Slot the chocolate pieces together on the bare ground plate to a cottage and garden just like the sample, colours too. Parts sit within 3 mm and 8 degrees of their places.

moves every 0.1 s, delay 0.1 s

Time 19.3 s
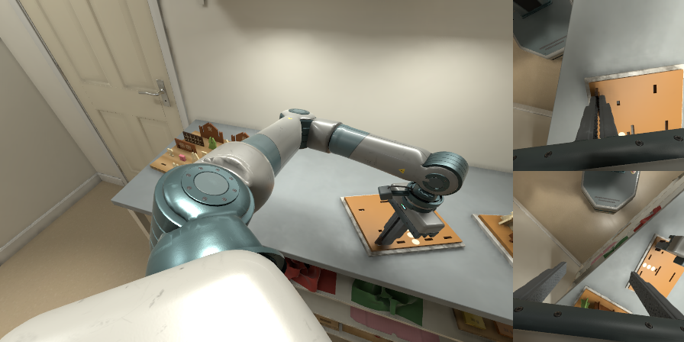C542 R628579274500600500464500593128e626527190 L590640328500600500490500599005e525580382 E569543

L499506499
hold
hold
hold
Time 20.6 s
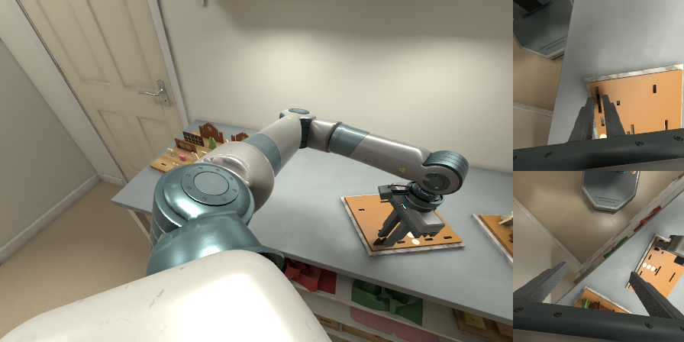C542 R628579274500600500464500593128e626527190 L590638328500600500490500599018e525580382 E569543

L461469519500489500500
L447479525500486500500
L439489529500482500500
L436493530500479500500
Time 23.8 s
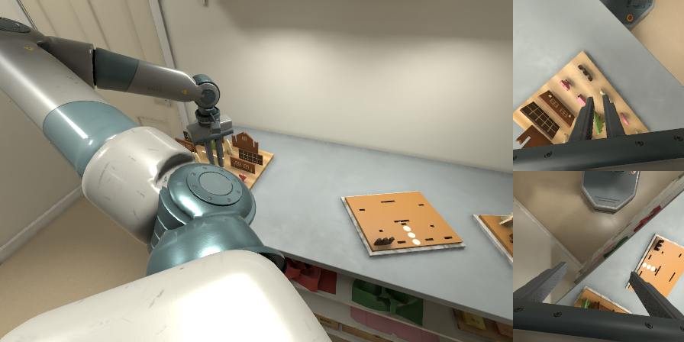C542 R628578274500600500464500593128e627527190 L461623390500600500417500444018e396525347 E569543

L440496526501476501500
L437496526501476500500
L436497527500477500500
L436498527500479500500e492506489
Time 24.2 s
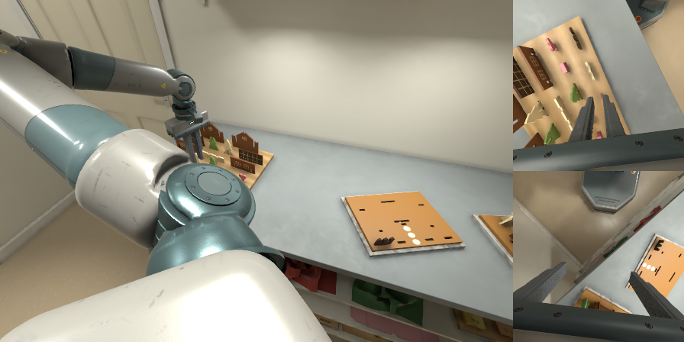C542 R628578274500600500464500593128e627527190 L442622399500600500436500423018e391524339 E569543

L441502525500482501500
L449505521501486501500
L462510515501490501500
L475511509
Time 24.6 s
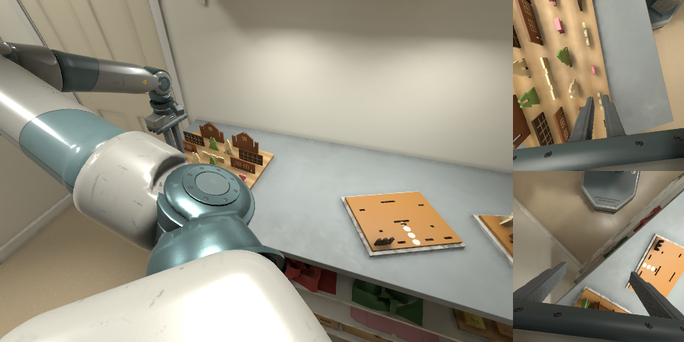C542 R629579274500600500464500593128e627527190 L423624407500600499452500412018e389526335 E569543

L487508504
hold
hold
hold
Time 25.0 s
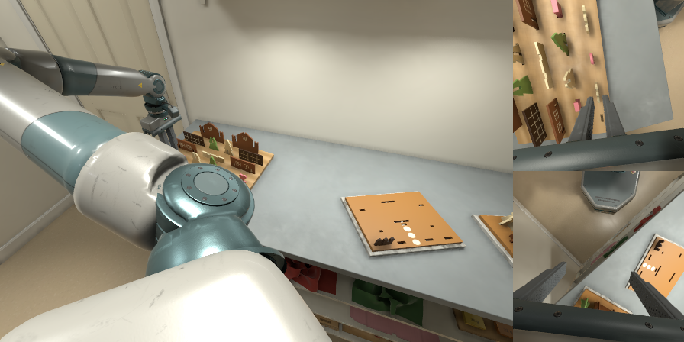C542 R629579274500600500464500593128e627527190 L418627409500600500455500411018e388528336 E569543

L500506499500499500500
L500513500
L500524500501499500500
L500531500
L501533500e500518508
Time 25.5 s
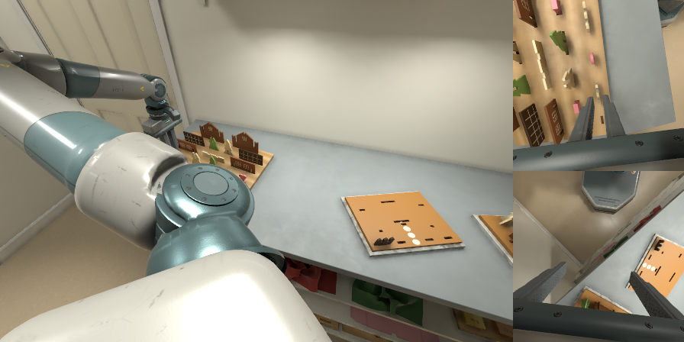C542 R629579274500600500464500593128e627527190 L418630409500600500456500410018e389529337 E569543

L500531499
L499524499
L500517498
L500509499
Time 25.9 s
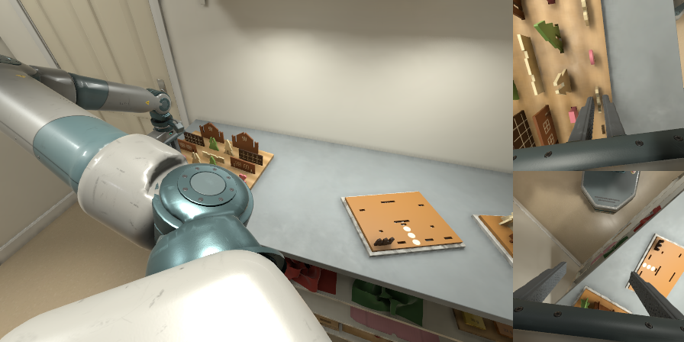C542 R629579274500600500464500593128e627527190 L419641409500600500456500410018e389535339 E569543

hold
hold
hold
L499499499500500499482
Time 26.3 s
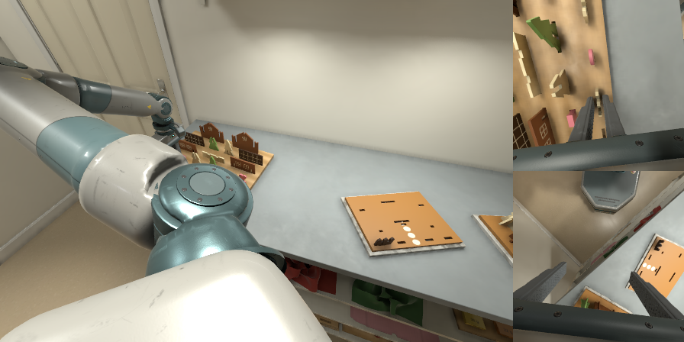C542 R629579274500600500464500593128e627527190 L419644409500600501456500410018e389536340 E569543

hold
hold
hold
L500498498
L500492498
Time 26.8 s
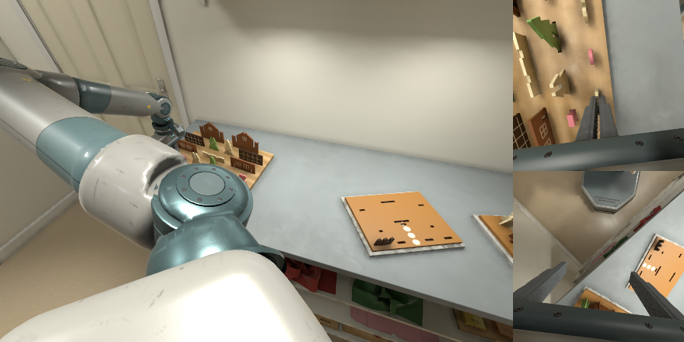C542 R629579274500600500464500593128e627527190 L419644410500600501456501410005e389536340 E569543

L500483498
L503471497500501500500
L509461495500502500500
L524458488500506500500e501480493
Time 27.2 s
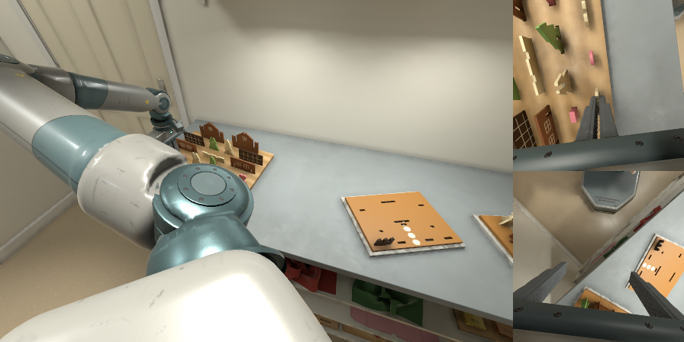C542 R629579274500600500464500593128e627527190 L419638409500600501455501410005e389534339 E569543

L540461481500510500500e503481496
L554471475500514500500e505484501
L562481472500517500500e508489509
L566490470500520500500
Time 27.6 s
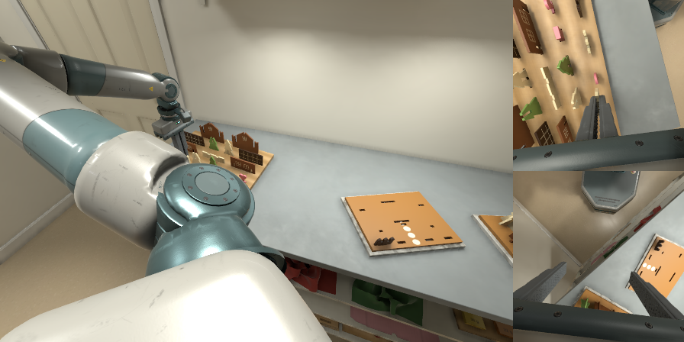C542 R629579274500600500464500593128e627527190 L432626404500600501446501416005e389527337 E569543

L567495470500522499500
L566497470499524499500
L565497470499525499500e518504529
L563498471499526500500e520508533
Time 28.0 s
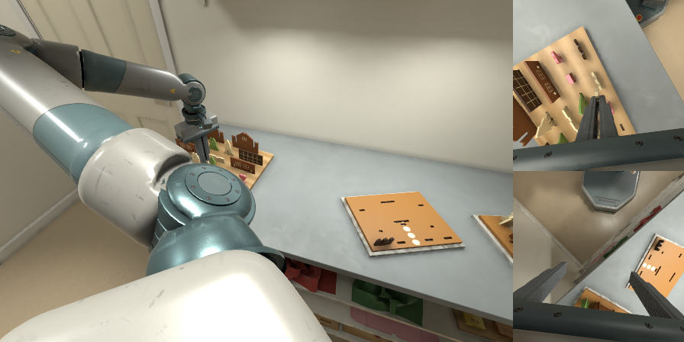C542 R628579274500600500464500593128e627527190 L454625395500600501426501432005e393525342 E569543

L561498472500526500500
L559498473500525499500
L557498474500525499500
L555498474500525499500
